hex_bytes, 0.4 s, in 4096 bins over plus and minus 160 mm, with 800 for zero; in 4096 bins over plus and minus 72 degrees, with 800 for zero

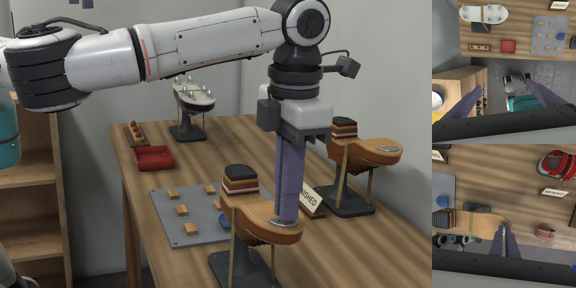R 104 327 635, 0 100 0, 30 0 -96, 7. L -331 101 1286, 0 100 0, 47 0 -88, 128. Camera 531, 1 34 94, 100 -2 0

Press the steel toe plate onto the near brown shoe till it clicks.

801801864800800800EE8800800800800800800000
